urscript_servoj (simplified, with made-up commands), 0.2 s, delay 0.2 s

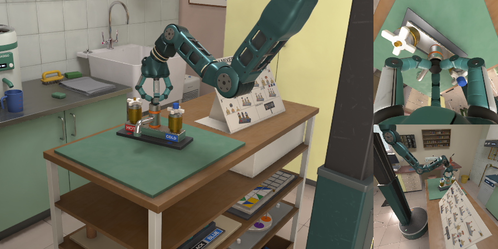R joints 2 28 90 16 -81 157, 583 14 141, 1 0 -100, -92 -40 0, 20, tips 0 -19 135, 15 9 135, -16 9 135. Torso joints 811. Base. Camera -417 900 568, 65 -68 -35, -71 -70 4
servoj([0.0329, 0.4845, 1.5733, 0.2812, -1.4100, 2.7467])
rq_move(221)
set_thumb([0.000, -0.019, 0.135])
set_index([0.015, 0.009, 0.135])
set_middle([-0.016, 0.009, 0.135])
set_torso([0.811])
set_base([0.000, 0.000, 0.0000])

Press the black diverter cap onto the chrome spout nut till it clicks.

servoj([0.0346, 0.4794, 1.5079, 0.2859, -1.3469, 2.7258])
rq_move(246)
set_thumb([0.000, -0.001, 0.122])
set_index([-0.007, -0.005, 0.114])
set_middle([0.007, -0.004, 0.115])
set_base([0.000, 0.000, 0.0001])
